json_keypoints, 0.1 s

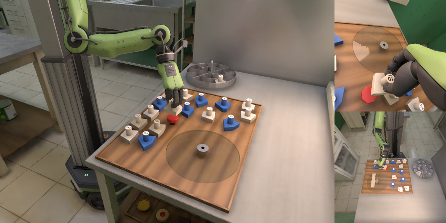R 462 -382 132, -5 14 -99, 38 -91 -15, 15, tips 15 31 124, 23 62 125, 6 62 125, -10 43 56. Base. Camera 507 -1101 568, -8 83 -56, 100 9 -1
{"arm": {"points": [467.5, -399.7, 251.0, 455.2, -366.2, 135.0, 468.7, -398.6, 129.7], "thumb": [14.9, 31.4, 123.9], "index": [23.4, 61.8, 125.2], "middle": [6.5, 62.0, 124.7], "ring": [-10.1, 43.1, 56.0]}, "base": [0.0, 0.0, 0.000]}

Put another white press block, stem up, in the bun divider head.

{"arm": {"points": [481.5, -369.2, 251.0, 469.7, -342.4, 134.1, 480.7, -359.8, 130.9], "thumb": [16.7, 46.3, 119.0], "index": [22.5, 52.7, 122.4], "middle": [6.3, 55.7, 122.0], "ring": [-10.1, 43.2, 56.0]}, "base": [0.0, 0.0, -0.001]}
